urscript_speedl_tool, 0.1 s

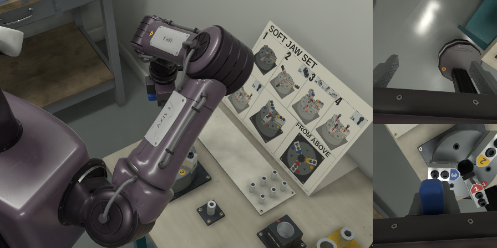R -47 922 802, 0 100 0, 16 0 -99, 19. L -379 759 1022, 0 100 0, 86 0 -51, 110. Base. Camera 1973, 1 78 63, 100 -1 0

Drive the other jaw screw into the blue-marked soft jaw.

speedl(in_tool([0.002, -0.003, 0.018, -0.01, 0.00, -1.11]), a=5) # right
rq_move(255) # right
speedl(in_tool([0.000, 0.000, 0.000, 0.00, 0.00, 0.00]), a=5) # left
rq_move(0) # left
set_base([0.000, 0.000, 0.00])
